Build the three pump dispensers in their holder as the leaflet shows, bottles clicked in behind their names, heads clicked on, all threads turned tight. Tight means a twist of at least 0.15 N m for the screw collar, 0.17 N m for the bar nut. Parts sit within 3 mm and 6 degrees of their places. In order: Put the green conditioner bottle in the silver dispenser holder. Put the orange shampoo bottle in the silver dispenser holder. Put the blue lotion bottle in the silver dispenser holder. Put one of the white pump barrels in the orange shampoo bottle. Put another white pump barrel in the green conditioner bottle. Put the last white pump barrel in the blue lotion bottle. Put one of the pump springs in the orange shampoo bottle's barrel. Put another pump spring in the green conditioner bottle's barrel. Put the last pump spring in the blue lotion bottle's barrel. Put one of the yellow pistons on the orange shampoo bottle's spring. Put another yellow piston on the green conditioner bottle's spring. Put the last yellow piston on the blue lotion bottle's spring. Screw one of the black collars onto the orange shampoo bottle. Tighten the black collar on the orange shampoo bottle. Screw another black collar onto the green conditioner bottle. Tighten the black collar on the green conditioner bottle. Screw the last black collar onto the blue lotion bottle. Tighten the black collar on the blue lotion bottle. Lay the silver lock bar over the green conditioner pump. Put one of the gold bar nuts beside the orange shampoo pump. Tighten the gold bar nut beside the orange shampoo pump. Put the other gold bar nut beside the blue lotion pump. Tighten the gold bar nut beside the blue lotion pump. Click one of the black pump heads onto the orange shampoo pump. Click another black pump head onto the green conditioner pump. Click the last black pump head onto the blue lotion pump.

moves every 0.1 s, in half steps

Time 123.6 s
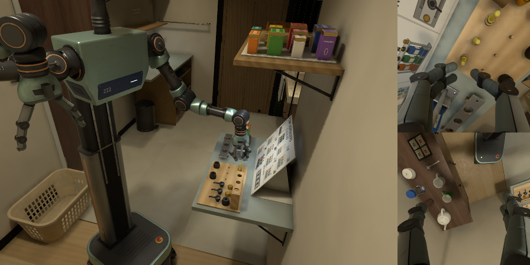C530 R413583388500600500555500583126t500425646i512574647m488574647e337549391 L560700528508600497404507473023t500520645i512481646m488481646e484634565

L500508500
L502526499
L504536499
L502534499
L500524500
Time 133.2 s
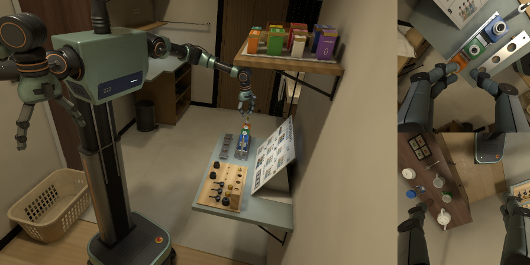C530 R413583388500600500555500583126t500425646i512574647m488574647e337549391 L574666595515599501414514451022t500520645i512481647m488482646e492588617

L462508403499508503500
L461516401499508503500
L462520405499508503500
L464518404501508502500
L464520403501508502500
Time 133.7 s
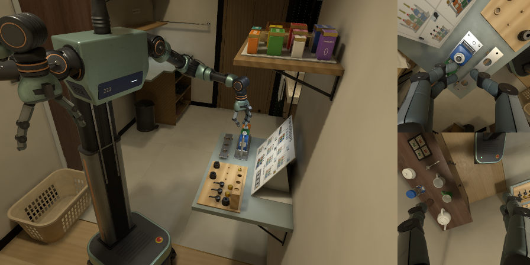C530 R413583388500600500555500583126t500425646i512574647m488574647e337549391 L564670567513599499410512458022t500520645i512481647m488482646e489605610

L464522404499508503500
L466528404499508503500
L470530402501508502500
L475534405501508502500
L479538405499508503500
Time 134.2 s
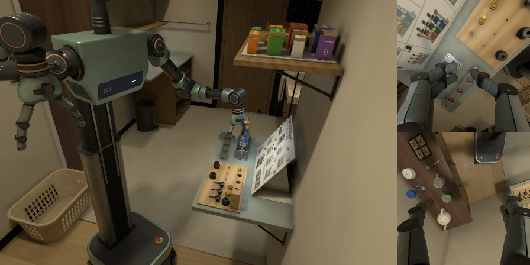C530 R413583388500600500555500583126t500425646i512574647m488574647e337549391 L557678541511599498407509465022t500520645i512481647m488482646e485626589

L486546407499508503500
L495552413501508502500
L502560415501508502500
L505562424500508500500
L505562441498506501500
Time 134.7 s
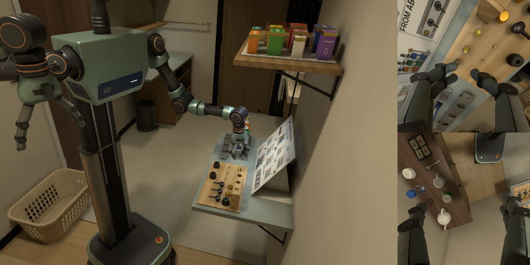C530 R413583388500600500555500583126t500425646i512574647m488574647e337549391 L557692521508600498405508471022t500520645i512481647m488482646e482636561

L504554463498504501500
L503532484
hold
hold
hold
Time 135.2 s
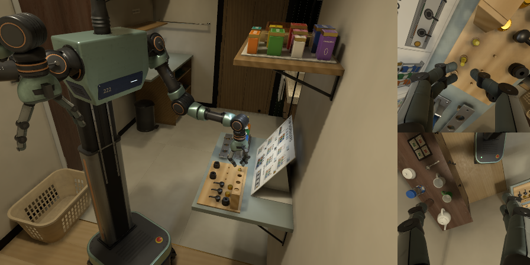C530 R413583388500600500555500583126t500425646i512574647m488574647e337549390 L557699516508600497404507473022t500520645i512481647m488482646e483636555

hold
hold
L501500502
hold
L501498502
L501498502
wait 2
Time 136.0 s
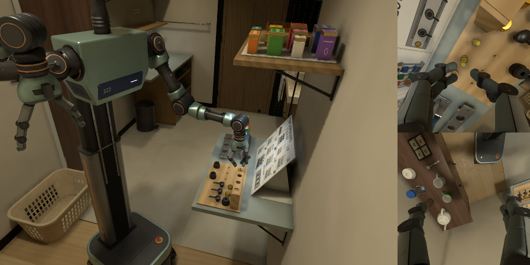C530 R413583388500600500555500583126t500425646i512574647m488574647e337549391 L558700516508600497404507473022t500520645i512481647m488482646e483636555

L501518502
L501536502
L499538503
L501528502
L501514502
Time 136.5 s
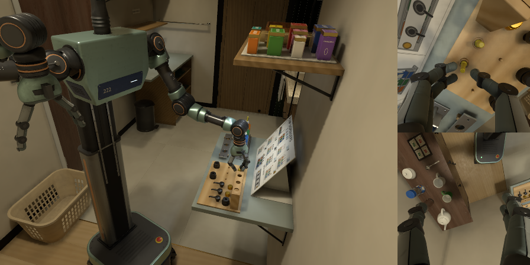C530 R413583388500600500555500583126t500425646i512574647m488574647e337549391 L558707515508600497404507473022t500520645i512481647m488482646e483635553

L499504503
hold
hold
Lt500497500i500504500m500503500
Lt500496500i500505500m500504500
Lt500496500i500505500m500504500
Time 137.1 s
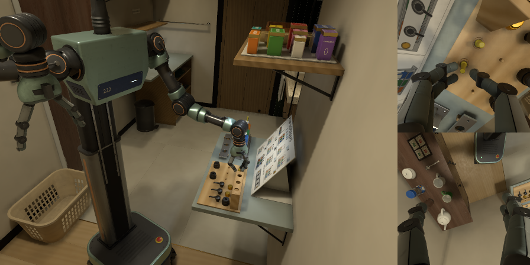C530 R413583388500600500555500583126t500425646i512574647m488574647e337549391 L558707516508600497404507473018t500518645i512483647m488484646e483635553

Lt500496500i500505500m500504500
Lt500496500i500505500m500504500
Lt500496500i500505500m500504500
Lt500496500i500505500m500504500
Lt500496500i500505500m500504500
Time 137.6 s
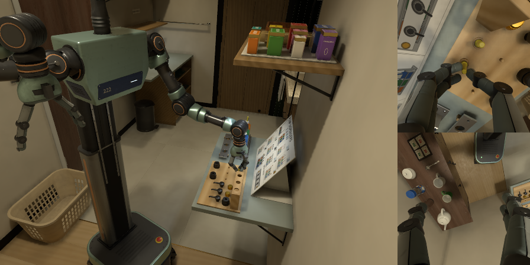C530 R413583388500600500555500583126t500425646i512574647m488574647e337549391 L558707516508600497404507473006t500512645i512490647m488489646e483635553

Lt500496500i500505500m500504500
Lt500501500i500500499m500504500
Li500500499m500505500
Lt500494497i500507497m500503498
Lt500487494i500511496m500506496
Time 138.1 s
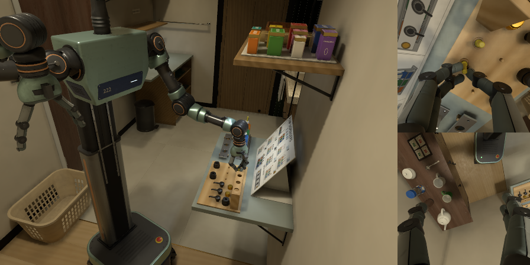C530 R413583388500600500555500583126t500425646i512574647m488574647e337549391 L558707516508600497404507473001t500511645i512491647m488495646e483635553

Lt500483492i500514494m500508495
L501494502t500486494i500514494
L503466509i500515494
L507436519
L516420541500496500500i500516493
